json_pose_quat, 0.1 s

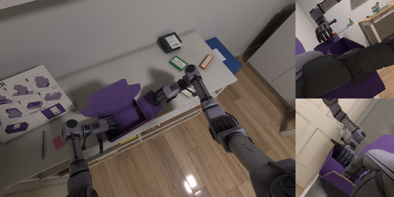R 479 -246 888, -1 46 -89, -2 89 46, 63, tips 15 6 124, 24 83 125, 5 86 125, -14 87 122, -37 89 109. L 467 87 823, -10 -36 -93, -5 93 -36, 72, tips 120 4 40, 24 -81 126, 5 -86 124, -14 -84 121, -42 -113 95. Base. Camera 215 -26 1662, 38 -18 -91, -42 -91 0
{"right": {"position": [0.479, -0.246, 0.888], "rotation": [0.001, 0.008, -0.971, -0.237], "gripper": 0.063, "thumb": [0.015, 0.006, 0.124], "index": [0.024, 0.083, 0.125], "middle": [0.005, 0.086, 0.125], "ring": [-0.014, 0.087, 0.122], "little": [-0.037, 0.089, 0.109]}, "left": {"position": [0.467, 0.087, 0.823], "rotation": [0.053, 0.017, -0.981, 0.184], "gripper": 0.072, "thumb": [0.120, 0.004, 0.040], "index": [0.024, -0.081, 0.126], "middle": [0.005, -0.086, 0.124], "ring": [-0.014, -0.084, 0.121], "little": [-0.042, -0.113, 0.095]}, "base": [0.000, 0.000, 0.000]}

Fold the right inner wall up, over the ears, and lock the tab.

{"right": {"position": [0.487, -0.231, 0.886], "rotation": [0.008, 0.020, -0.969, -0.248], "gripper": 0.046, "thumb": [0.015, 0.017, 0.124], "index": [0.023, 0.076, 0.125], "middle": [0.005, 0.079, 0.125], "ring": [-0.013, 0.077, 0.122], "little": [-0.035, 0.079, 0.110]}, "left": {"position": [0.461, 0.088, 0.816], "rotation": [0.062, 0.016, -0.982, 0.175], "gripper": 0.070, "index": [0.024, -0.080, 0.126], "middle": [0.005, -0.083, 0.124], "ring": [-0.014, -0.080, 0.122], "little": [-0.042, -0.115, 0.094]}}
